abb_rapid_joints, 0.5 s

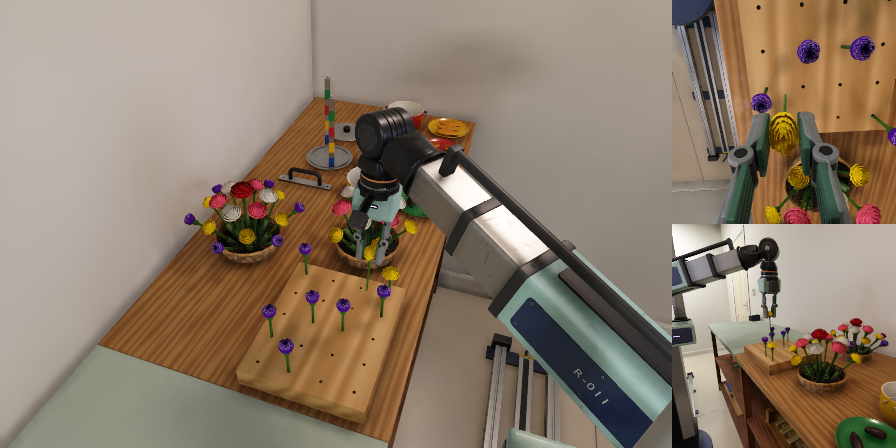R joints -54 103 78 78 6 -107 56, 376 487 174, -12 1 -99, 2 100 1, 22. Torso joints 653. Camera -258 335 773, 73 25 -64, 33 -94 1
MoveAbsJ [-53.9,103.0,78.2,78.2,6.2,-106.6,56.4], vmax, fine, tool0;
g_MoveTo 21.8;
Set_torso [653.3];

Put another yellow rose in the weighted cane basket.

MoveAbsJ [-40.7,103.4,128.2,128.2,16.8,-110.0,60.3], vmax, fine, tool0;
g_MoveTo 20.6;
